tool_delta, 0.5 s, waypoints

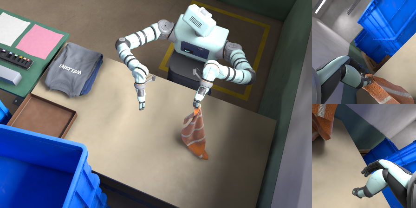R -4 1611 863, 0 100 0, 0 0 -100, 44, tips 13 11 105, 17 68 106, 4 68 105. L 270 1415 758, -6 98 -17, 37 18 91, 1, tips 11 -27 105, 18 -40 105, 3 -42 106. Base. Camera 2671, 4 88 47, 100 -5 0

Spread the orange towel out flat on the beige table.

R501500500500500500501t500500500i500500500m500500500 L500492454500500500499t506468486i497519489m501512493 B500500500
